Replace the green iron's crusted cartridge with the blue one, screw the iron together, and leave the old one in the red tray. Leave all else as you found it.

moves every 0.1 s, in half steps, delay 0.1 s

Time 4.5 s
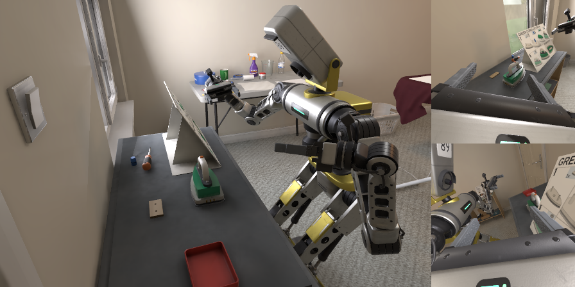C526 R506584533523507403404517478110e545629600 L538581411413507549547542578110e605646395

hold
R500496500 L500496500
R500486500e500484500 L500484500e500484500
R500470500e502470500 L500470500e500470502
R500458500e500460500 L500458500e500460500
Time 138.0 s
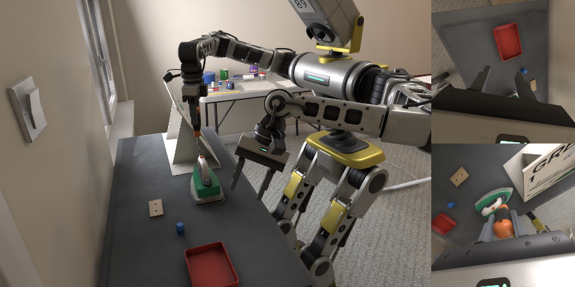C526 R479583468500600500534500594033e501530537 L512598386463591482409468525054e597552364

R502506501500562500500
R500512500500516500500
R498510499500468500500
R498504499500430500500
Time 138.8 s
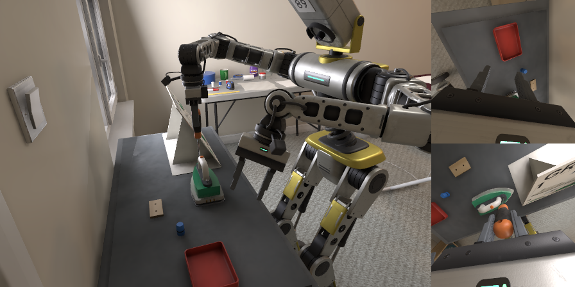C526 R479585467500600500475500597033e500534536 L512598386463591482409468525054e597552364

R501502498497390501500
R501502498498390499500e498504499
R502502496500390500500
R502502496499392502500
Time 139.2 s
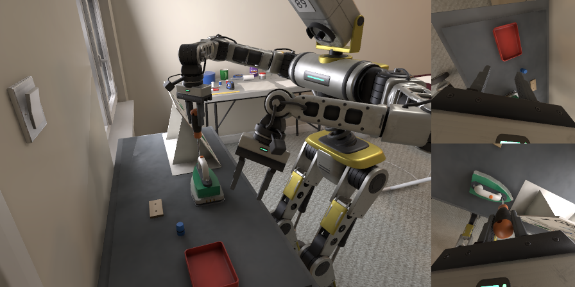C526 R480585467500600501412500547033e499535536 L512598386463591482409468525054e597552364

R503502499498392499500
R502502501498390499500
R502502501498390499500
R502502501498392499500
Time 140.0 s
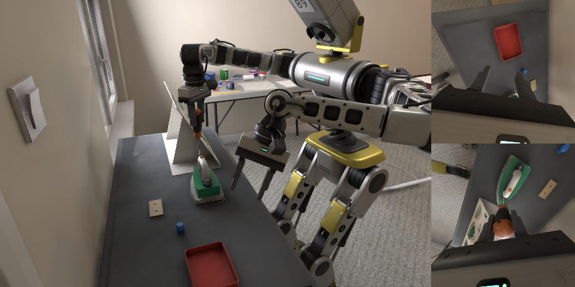C526 R481585467500600500461500408033e498539536 L512598386463591482409468525054e597552364

R502502501500392500500
R501502503499392497500
R498502504499390497500
R499502502499390497500
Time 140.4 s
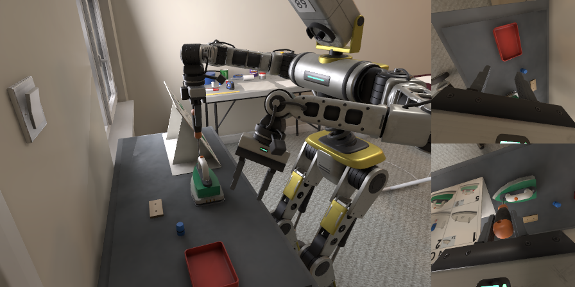C526 R481585468500600500542500409033e498541537 L512598386463591482409468525054e597552364

R499502502500392500500
R499502502500400500500
R499502502501436498500
hold
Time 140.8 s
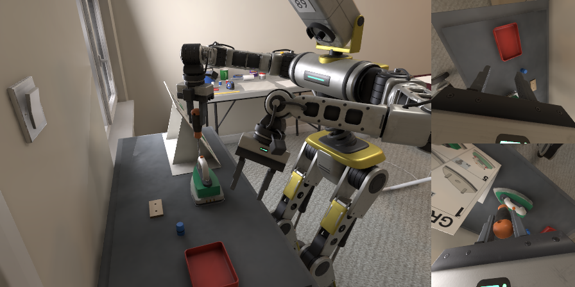C526 R480585468499600500588500453033e497542537 L512598386463591482409468525054e597552364

hold
R500502500500500500500
hold
R500500500
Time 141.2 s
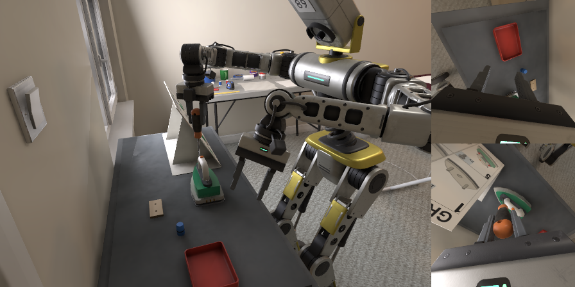C526 R480585468500600500590500457033e497543537 L512598386463591482409468525054e597552364

R500494500
R500488500500508500500
R500488500501546498500
R503494499500586500500e502486496
R503500499500604500500
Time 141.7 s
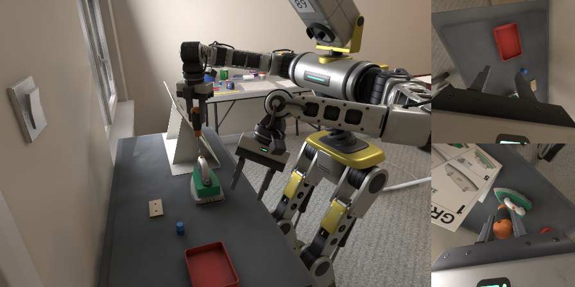C526 R480583468500600500578500437033e498541537 L512598386463591482409468525054e597552364

R501500498500606500500
R499498497500608500500
R502498496500608500500
R501500498500606500500
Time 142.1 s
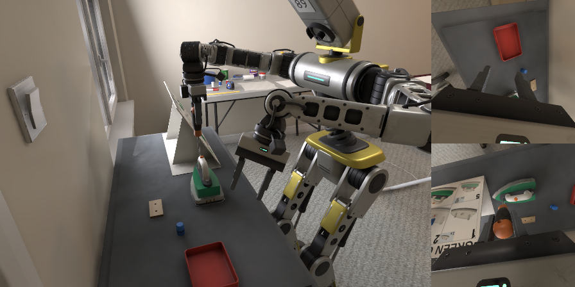C526 R481583467500600500518500402033e498540536 L512598386463591482409468525054e597552364

R499500497500606500500e503488499
R499500497500608500500
R499500497500608500500
R498500499500606500500
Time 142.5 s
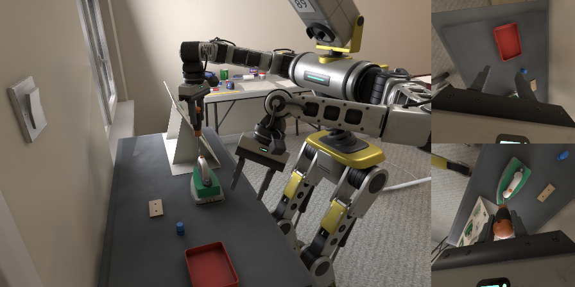C526 R481583467500600500433500426033e498538536 L512598386463591482409468525054e597552364

R498498499500606500500
R498498499500608500500
R496500498500608500500e503486497
R496500498500606500500
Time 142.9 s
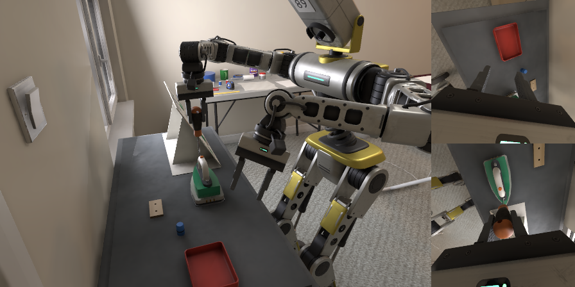C526 R480583467500600500400500498033e499536536 L512598386463591482409468525054e597552364

R497500501502606501500
R499500502502608501500
R499498502500608500500
R499498502500606500500
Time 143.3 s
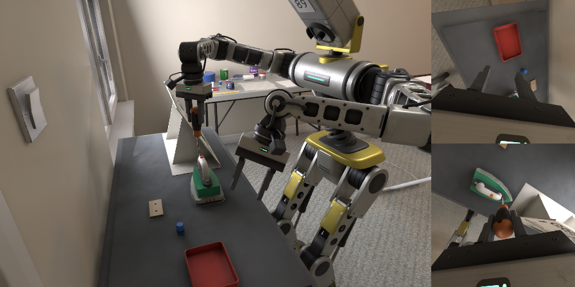C526 R480583467500600500430500571033e500534536 L512598386463591482409468525054e597552364

R498500504500606500500e504484502
R499500502500608500500
R501500503500608500500
R501500503500606500500
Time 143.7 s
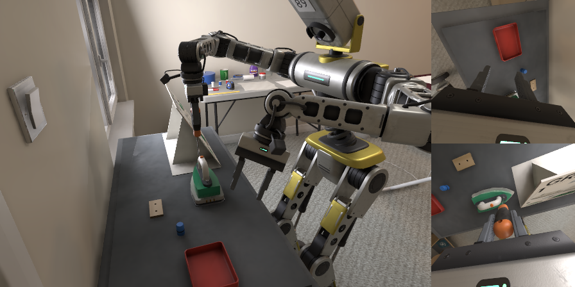C526 R479583467500600500504500600033e500531536 L512598386463591482409468525054e597552364

R501500503500600500500
R501506503501562498500
R499512502501516498500
R498510499500468500500
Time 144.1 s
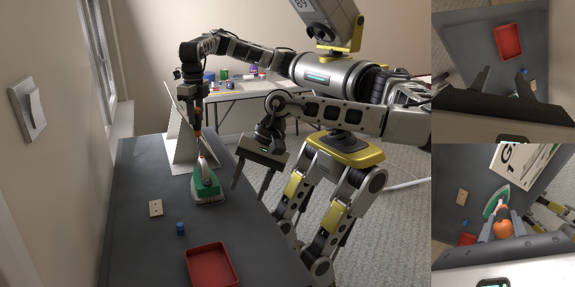C526 R480584468500600500557500582033e501530537 L512598386463591482409468525054e597552364

R499504497499430502500
R499502497500406500500
R499502497500394500500
R499502497500390500500e499506497
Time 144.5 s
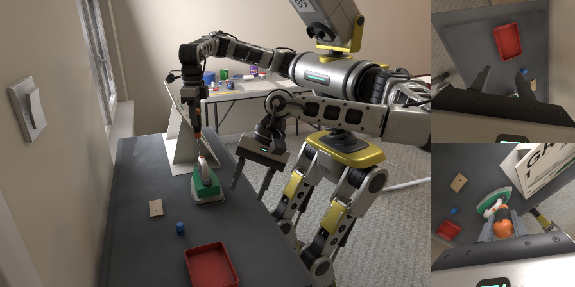C526 R479585467501600500506500600033e500533536 L512598386463591482409468525054e597552364

R501502498499390502500
R501502498497392501500
R501502498498392499500
R501502498500390500500
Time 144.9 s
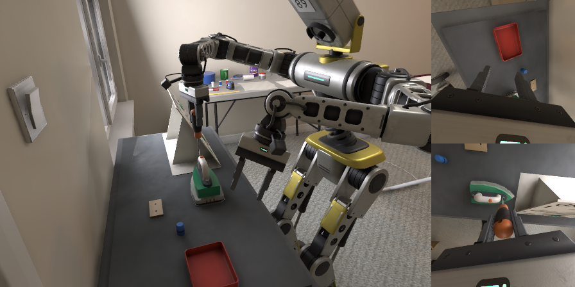C526 R480585467500600500430500572033e499535536 L512598386463591482409468525054e597552364

R502502496500390500500
R503502499498392499500
R503502499498392499500
R503502499498390499500e499504502
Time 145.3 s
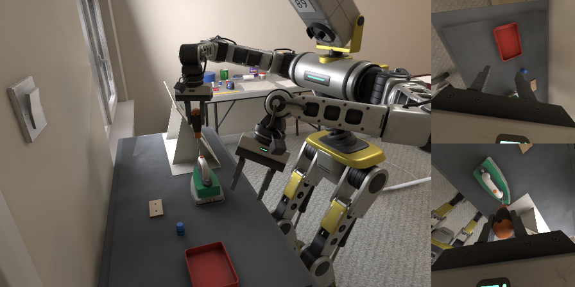C526 R480585467500600501400500497033e499537536 L512598386463591482409468525054e597552364

R503502499498390499500
R502502501498390499500
R502502501498390499500
R502502501498392499500
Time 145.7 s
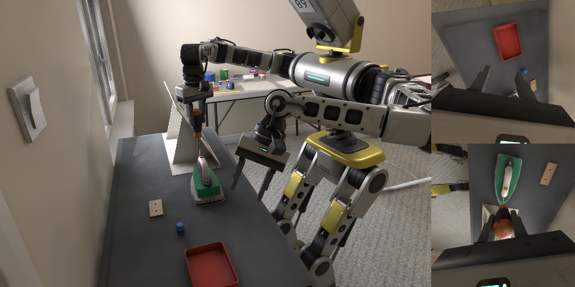C526 R480585467500600501435500424033e498539536 L512598386463591482409468525054e597552364

R501502503498392499500
R501502503498390499500
R501502503498390499500
R499502502501392498500e500500500
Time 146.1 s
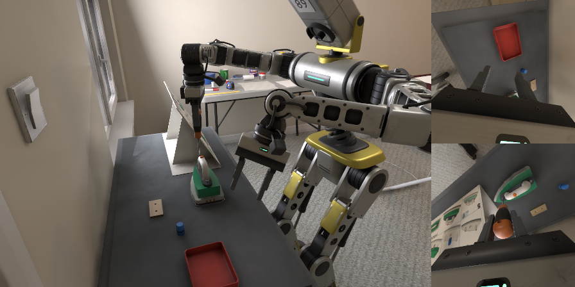C526 R481585468499600500512500401033e498541537 L512598386463591482409468525054e597552364

R499502502501392498500
R499502502501390498500
R499502502501398498500
R499502502500438500500
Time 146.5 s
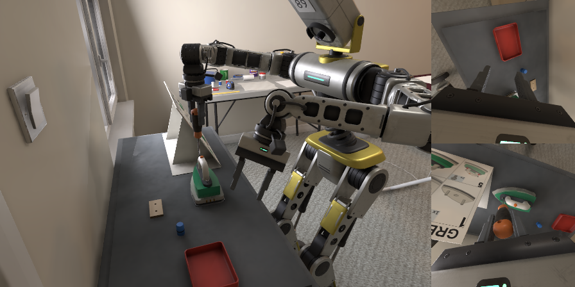C526 R480585468500600500581500441033e498542537 L512598386463591482409468525054e597552364

R499502502500478500500
hold
R500502500
R500500500
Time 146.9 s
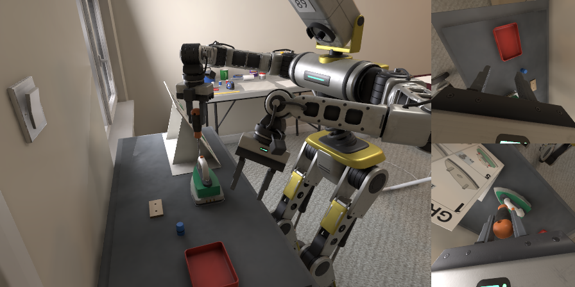C526 R480585468500600500590500457033e498542537 L512598386463591482409468525054e597552364

R500494500
R500488500500508500500
R502488501500546500500
R503494499500586500500
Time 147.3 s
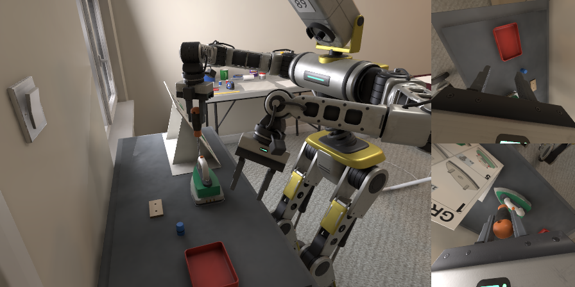C526 R480583468500600500583500444033e498541537 L512598386463591482409468525054e597552364

R501500498500604500500
R502500496500606500500
R502498496500606500500
R501498498500606500500e503486499
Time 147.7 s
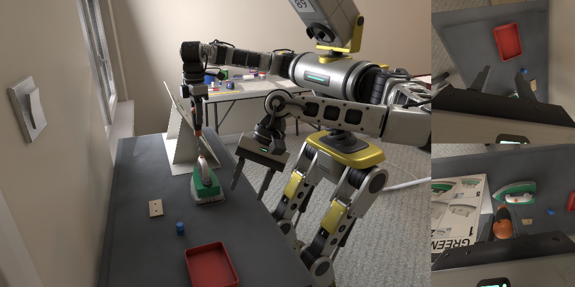C526 R481583467500600500518500402033e498540536 L512598386463591482409468525054e597552364

R499500497500606500500
R499500497500608500500
R499500497500608500500
R499498497500606500500
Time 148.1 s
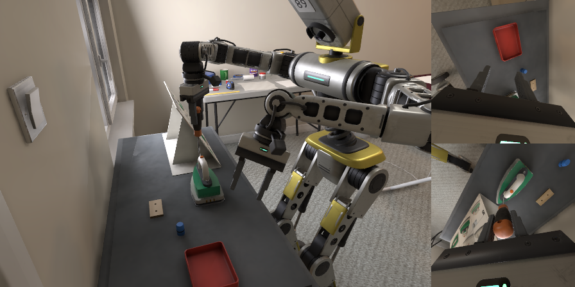C526 R481583467500600500441500419033e498538536 L512598386463591482409468525054e597552364

R498498499500606500500
R498500499500608500500
R498500499500608500500e504486502
R498500499500608500500
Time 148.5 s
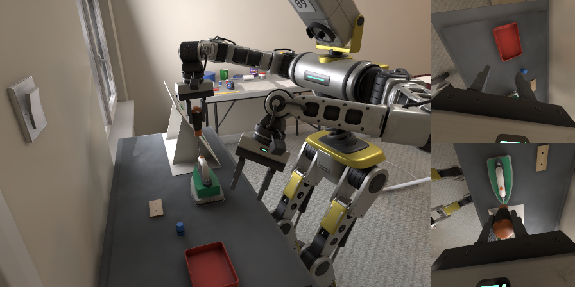C526 R480583467500600500401500488033e499536536 L512598386463591482409468525054e597552364

R497498501502606501500
R497500501502606501500
R497500501500608500500
R497500501500608500500
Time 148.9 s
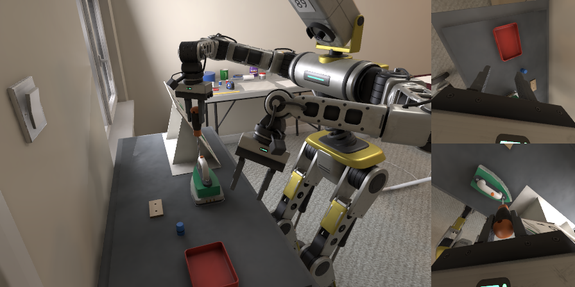C526 R480583467500600500423500564033e499534536 L512598386463591482409468525054e597552364

R499500502500606500500e504484500
R499500502502606501500
R499498502502608501500
R501498503500608500500
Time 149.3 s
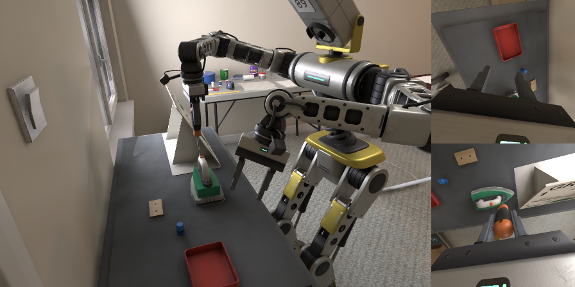C526 R479583467500600500494500600033e500531536 L512598386463591482409468525054e597552364

R500498504500606500500
R501500503500600500500
R502508501500562500500
R500512500500516500500
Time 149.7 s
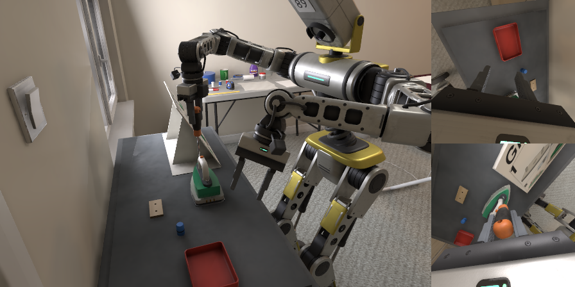C526 R480584468500600500557500582033e501529537 L512598386463591482409468525054e597552364

R498510499500466500500
R498504499500428500500
R499502497500406500500e498506499
R499502497500396500500
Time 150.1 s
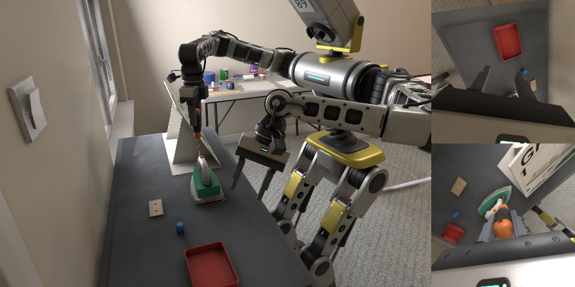C526 R479585467500600500515500599033e500531536 L512598386463591482409468525054e597552364

R499502497500392500500
R501502498498392499500
R501502498498392499500
R501502498497390501500
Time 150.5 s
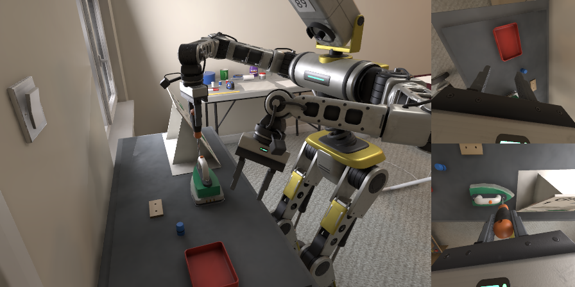C526 R479585467500600500438500579033e499534536 L512598386463591482409468525054e597552364

R501502498497390501500
R501502498498392499500
R503502497500392500500e500504500
R503502497500390500500
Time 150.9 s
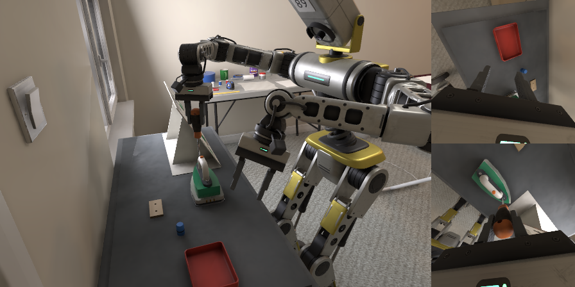C526 R480585467500600501400500508033e499536536 L512598386463591482409468525054e597552364

R503502499498390499500
R502502501498392499500
R502502501498392499500
R502502501498392499500
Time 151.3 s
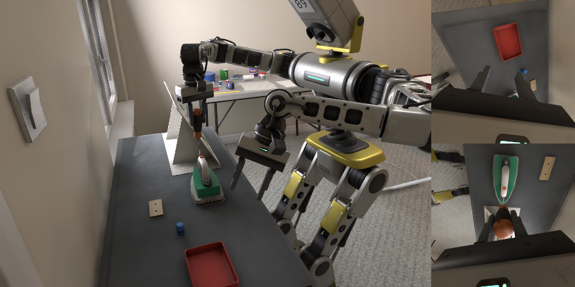C526 R480585467500600501420500439033e499537536 L512598386463591482409468525054e597552364

R502502501498390499500
R501502503498390499500
R501502503499392497500e499504506
R501502503499392497500
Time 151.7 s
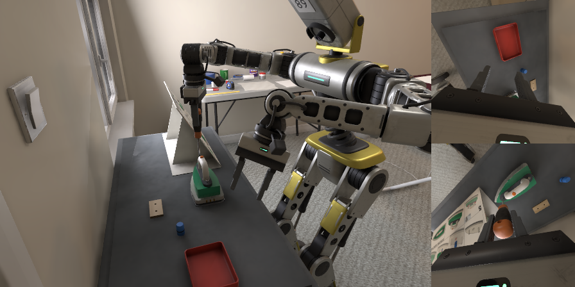C526 R481585467499600500501500400033e498540537 L512598386463591482409468525054e597552364

R499502502501390498500
R499502502501390498500
R499502502501392498500
R499502502498400499500
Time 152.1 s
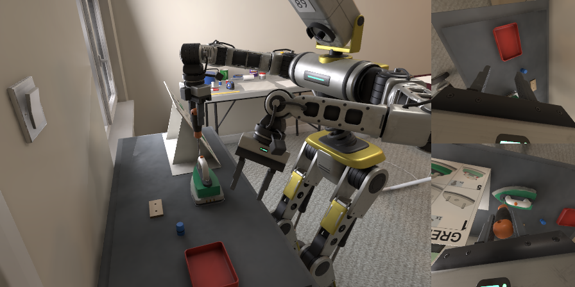C526 R480585468500600500574500433033e498541537 L512598386463591482409468525054e597552364

R499502502498436499500
hold
hold
hold
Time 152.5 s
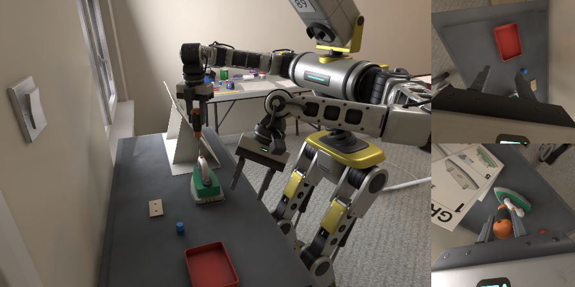C526 R480585468500600500590500457033e498542537 L512598386463591482409468525054e597552364

R500494500
R500488500501508498500
R501488498501546498500
R503494499500586500500e503484499
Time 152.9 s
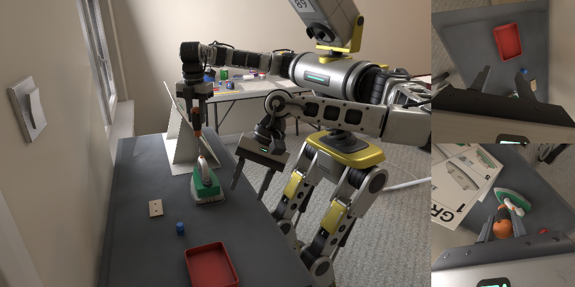C526 R480583468500600500587500451033e498542537 L512598386463591482409468525054e597552364

R503498499502604501500
R501500498500606500500
R501500498500606500500
R501500498500608500500
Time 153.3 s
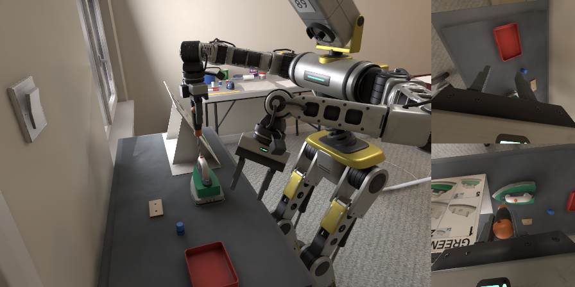C526 R481583468500600500518500402033e498539537 L512598386463591482409468525054e597552364

R500498496500608500500
R499498497500606500500
R499500497500606500500
R498500499502608501500e503486497
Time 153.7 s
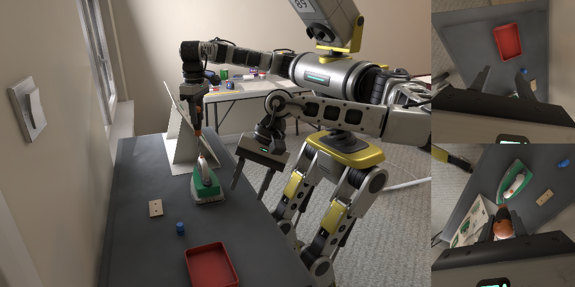C526 R481583467500600500441500419033e498538536 L512598386463591482409468525054e597552364

R498500499502608501500
R498500499500606500500
R496500498500606500500
R496498498500608500500
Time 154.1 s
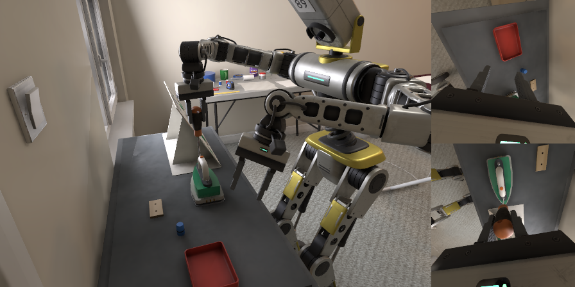C526 R480583467500600500401500488033e499536536 L512598386463591482409468525054e597552364

R498498499500608500500
R499500502502606501500
R498500504502606501500e505482502
R497500501500608500500
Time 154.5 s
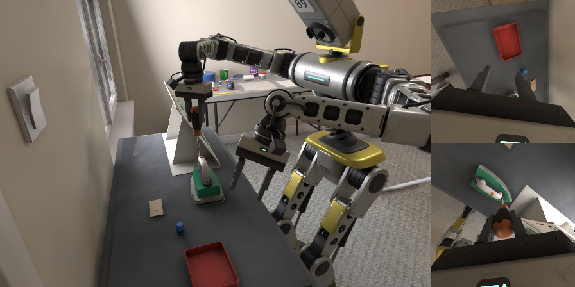C526 R480583467500600500423500564033e500533536 L512598386463591482409468525054e597552364

R499498502500608500500
R499500502500606500500
R499500502502606501500
R501500503502608501500
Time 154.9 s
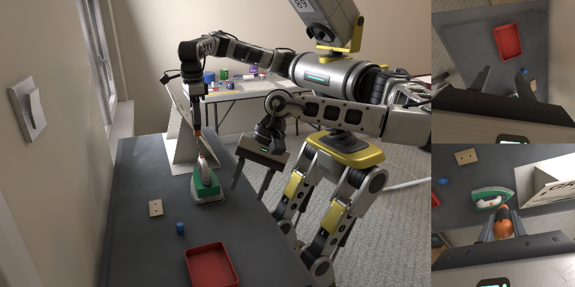C526 R479583467500600500494500600033e500531536 L512598386463591482409468525054e597552364

R501498503500608500500
R501500503500600500500
R499506502500562500500
R500512500500516500500
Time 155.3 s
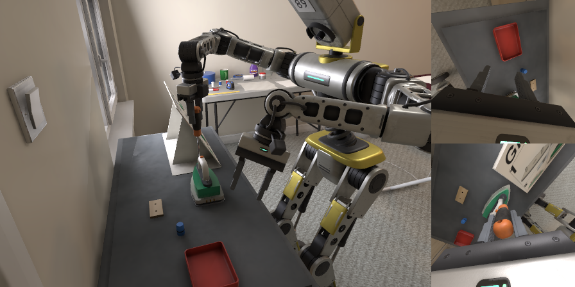C526 R479583468500600500557500582033e501529536 L512598386463591482409468525054e597552364

R500510500500466500500e500500500
R498504499500428500500
R499502497500408500500
R499502497500398500500
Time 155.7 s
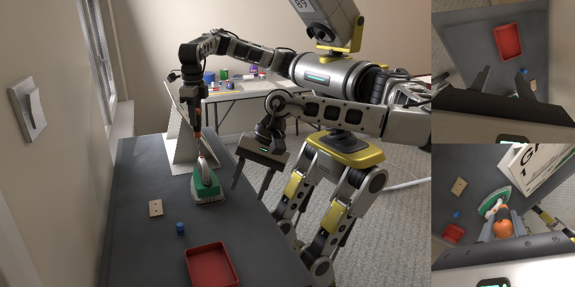C526 R479585467500600500516500599033e501530536 L512598386463591482409468525054e597552364

R499502497500394500500
R501502498499392502500
R501502498497392501500
R501502498498392499500
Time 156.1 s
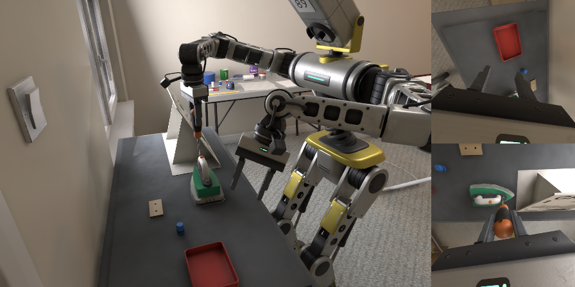C526 R480584467500600500439500579033e500533536 L512598386463591482409468525054e597552364

R501502498500392500500
R502502496500392500500e498508499
R501502498498392499500
R503502499498392499500
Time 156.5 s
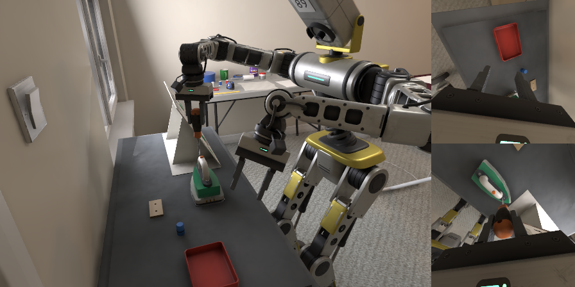C526 R480584467500600501400500510033e499535536 L512598386463591482409468525054e597552364

R503502499498394499500
R503502499498394499500
R502502501498392499500e498504504
R502502501498392499500
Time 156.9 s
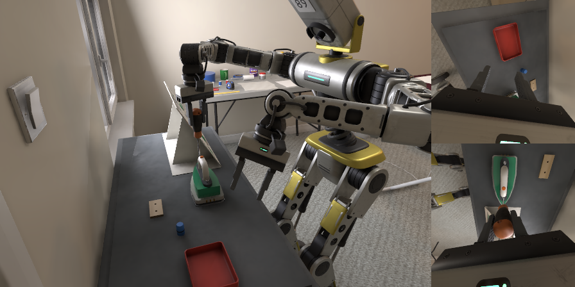C526 R480584467500600500425500434033e498537536 L512598386463591482409468525054e597552364

R502502501498392499500
R501502503498392499500
R501502503498392499500
R501502503500392500500
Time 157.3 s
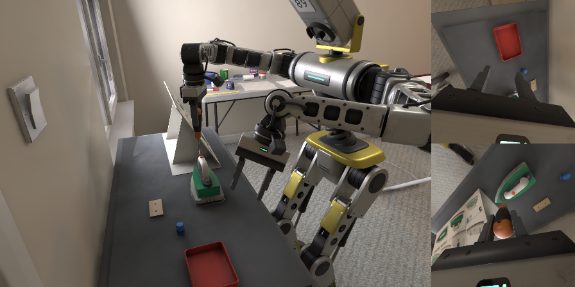C526 R481584467500600500496500400033e498539537 L512598386463591482409468525054e597552364

R501502503500392500500
R499502502501394498500
R497500501501394498500
R499500502501400498500e501500503
